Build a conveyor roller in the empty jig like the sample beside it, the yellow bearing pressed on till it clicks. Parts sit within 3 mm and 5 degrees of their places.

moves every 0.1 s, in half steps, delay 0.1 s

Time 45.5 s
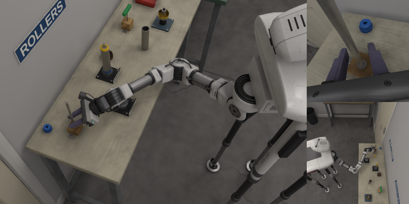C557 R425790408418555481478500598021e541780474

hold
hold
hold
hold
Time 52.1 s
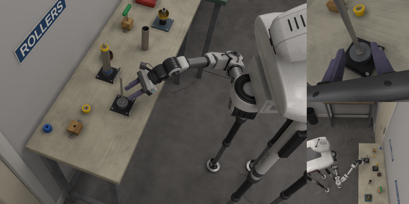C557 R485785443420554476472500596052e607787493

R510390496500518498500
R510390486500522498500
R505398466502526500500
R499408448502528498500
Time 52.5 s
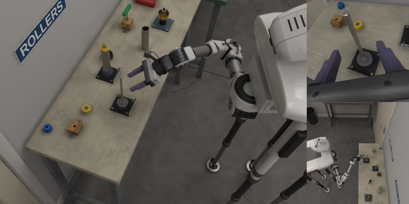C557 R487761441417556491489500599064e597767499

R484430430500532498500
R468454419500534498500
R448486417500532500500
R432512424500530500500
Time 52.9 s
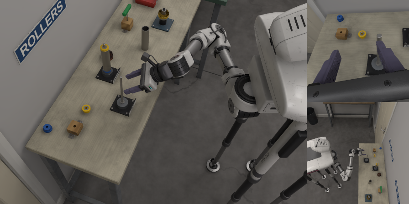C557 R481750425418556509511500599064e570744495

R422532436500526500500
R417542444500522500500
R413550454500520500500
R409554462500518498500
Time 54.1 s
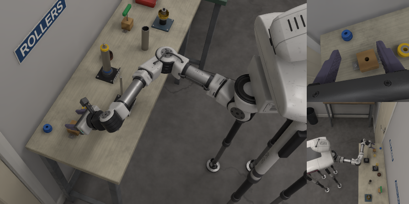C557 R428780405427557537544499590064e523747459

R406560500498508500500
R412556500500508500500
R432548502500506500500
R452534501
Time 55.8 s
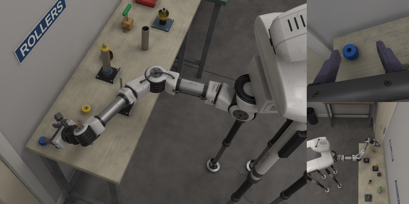C557 R405792395424557532539500592064e514754439

R494508490500492500500
hold
hold
hold
R484512506
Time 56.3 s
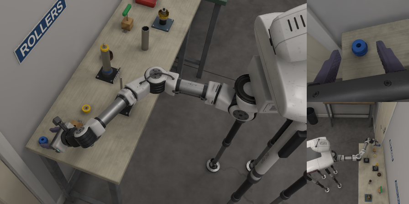C557 R404794391422557526532500595064e514755439

R468526511
R462536511
R466538509
R476536507
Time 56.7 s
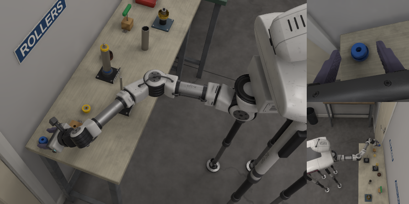C557 R398799393422557526532499595064e512759434

R486534506500500500460
R492520504500500500460
R496508500500500500460
R500502498
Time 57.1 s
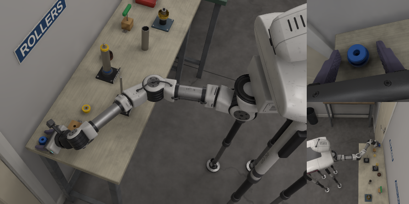C557 R395805394422557526532499595064e512761432

hold
R500502500498500500460
R500500500498500500463
hold
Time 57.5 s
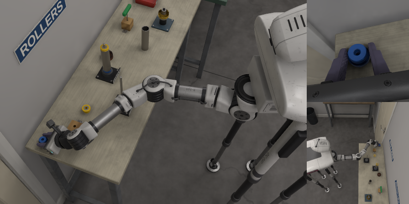C557 R395805394422557526532500595036e512761433

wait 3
R502480500500498500500
R506458498
R522436489500496500500
R538426483500496500500
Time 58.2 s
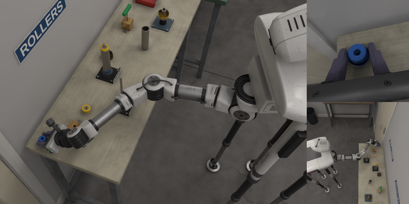C557 R396801394422558525531500595036e512759434

R554420483500492500500
R566418484500490500500e519452554
R576422494500486500500e525450563
R580428506500484500500
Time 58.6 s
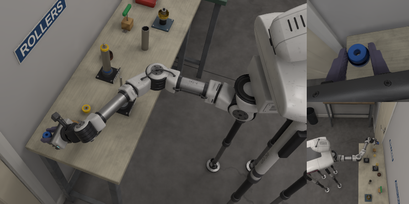C557 R406785391421557521526500597036e515751443

R583436522500482498500
R585440532500482498500
R587450542500480500500
R587458548500480500500
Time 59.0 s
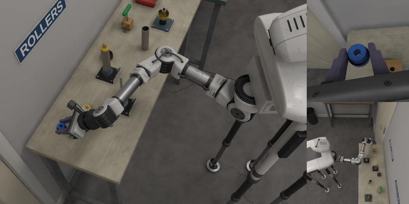C557 R423771394419557511514500599036e524743459

R585462554500480500500
R585464556500480500500
R585468558500480500500
R585468560500480500500e602494576
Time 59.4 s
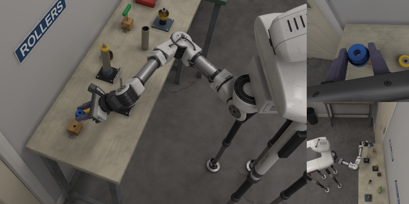C557 R443762405418557498498500600036e545741481

R585468560500480500500
R585466558500480498500
R587466556500480498500
R587464554500480500500
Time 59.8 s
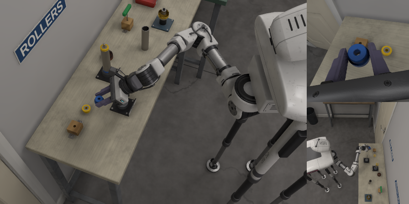C557 R459756416419557489486500599036e561741491

R585462548498482500500
R579462542498484500500
R563468531500488500500
R543478521500490500500
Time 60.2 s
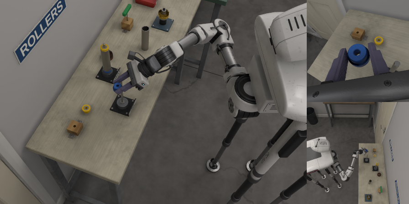C557 R476749426421557479474500596036e583744499

R520488512
R506496506
hold
hold
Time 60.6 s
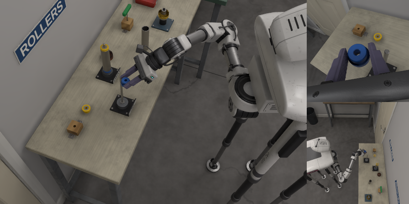C557 R482746429422557475470500595036e589745500

R494500510
R489500522
R483502534
R481504542e512508502
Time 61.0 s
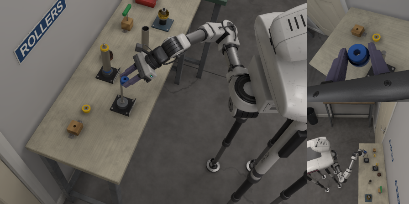C557 R481746431422557475470500595036e590746500

R479504543
R483504536
R489506522
R494508514
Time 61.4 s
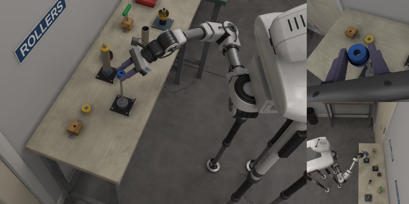C557 R477747439422558475469500595036e591748500

R498510506
R500512502
R500514498
R500514498
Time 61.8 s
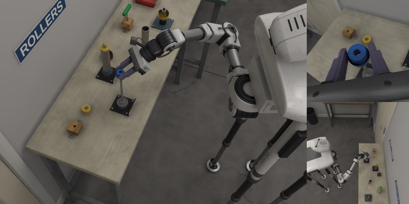C557 R476749441422558475470500595036e592750500

R500516500
R500518502
R500520500
R500518500
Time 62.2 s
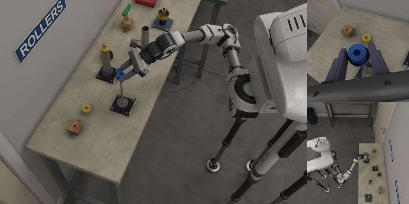C557 R476753441422558475470500595036e592752500

R500510500
hold
hold
R500522500
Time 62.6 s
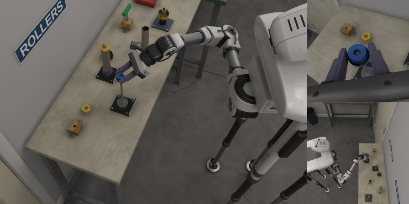C557 R476755441422558475470500595036e593753500

R500548500
R500574500
R500586502
R500594502
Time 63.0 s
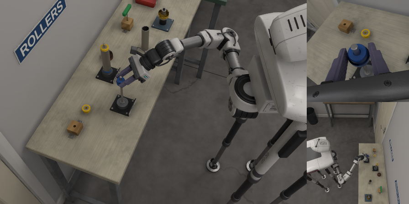C557 R476763440422558475470500595036e594758500

R500594500
R500592500
R500586500
R500568500
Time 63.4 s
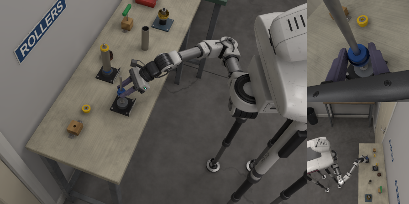C557 R476783440422557475469500595036e597771499

R500550502
R500534502
R500528502
R500516502
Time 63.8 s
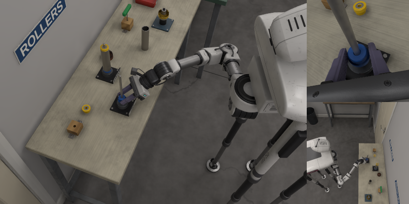C557 R476795440422557475469500595036e600779496

hold
hold
hold
R498500502500502500514
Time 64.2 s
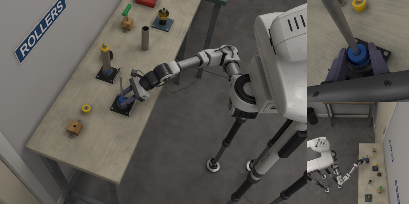C557 R476796440422557475469500595036e600780496

hold
hold
R500498500
hold
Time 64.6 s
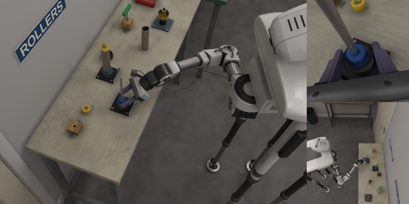C557 R476796441422557475470500595050e600780496

hold
hold
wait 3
Re500508498
Re496536486
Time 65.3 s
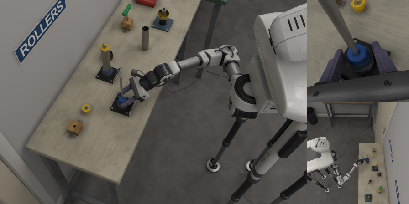C557 R476796440422557475470500595050e600780496

Re495562476
Re493572470
Re489570466
Re487568464
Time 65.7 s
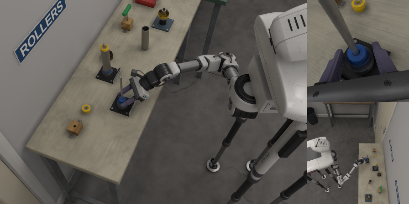C557 R476796440422557475470500595050e599790492

Re485566460
R502500500500498500521e489560462
R518490506e505534478
R536478513
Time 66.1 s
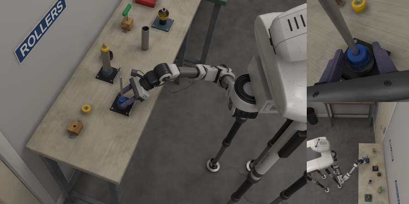C557 R476796441422557475469500595050e597805484

R551470521502502500500
R555468531500506500500
R557468553500512500500
R558466575500520500500
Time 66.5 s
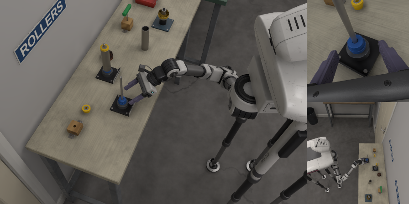C557 R487790446421557477472500596071e607803484

R558466591500524502500
R558468597500526502500
R554470601500526502500
R550472605500526500500
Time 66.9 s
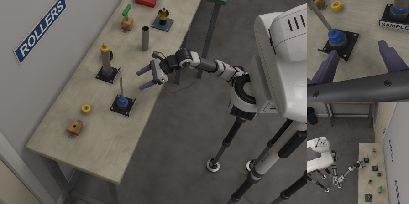C557 R497784462418556489487500599071e618803483

R545476609500526500500e522518479
R541478611500524500500e497536474
R537482611500524502500e494530480
R533484613500526502500e496514490
